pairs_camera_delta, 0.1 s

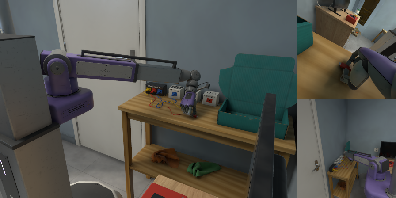R 242 99 1159, 19 95 27, -54 33 -78, 0, tips 18 35 104, 19 60 104, 6 33 77, -8 29 70, -17 31 62. Base. Camera 531, -1 -93 -38

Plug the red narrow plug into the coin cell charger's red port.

position x=+0 y=-13 z=-5 rotation rx=+0.6 ry=-4.2 rz=-1.7 grip=+1 thumb thumb_x=+0 thumb_y=+2 thumb_z=-1 index index_x=+0 index_y=-3 index_z=-2 middle middle_x=+0 middle_y=+0 middle_z=+0 ring ring_x=+0 ring_y=+0 ring_z=-2 little little_x=+0 little_y=+0 little_z=+1 | base forward=+0 left=+0 turn_left=+0.0
